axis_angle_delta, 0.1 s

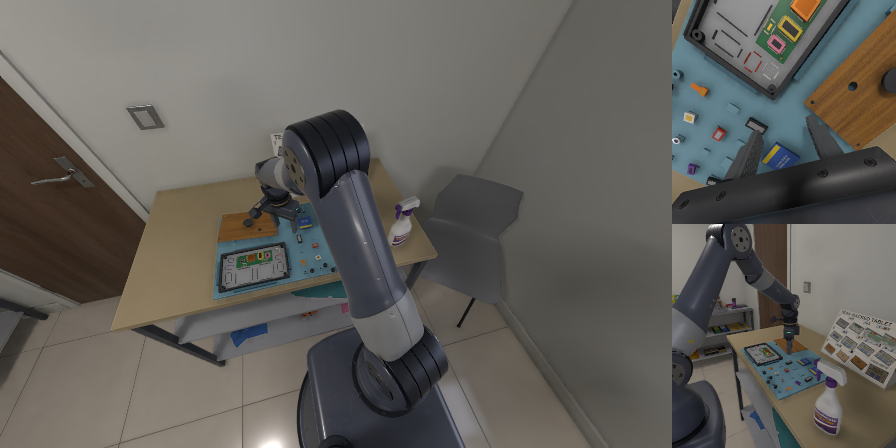R 530 177 65, 0 0 -100, 60 80 0, 58. Base. Camera 15 135 675, 61 -16 -77, -25 -97 0

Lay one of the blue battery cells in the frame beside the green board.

position: 1.9 -3.1 -0.5; rotation: 0.00 0.01 1.00 17.3
base: 0.0 0.0 0.0
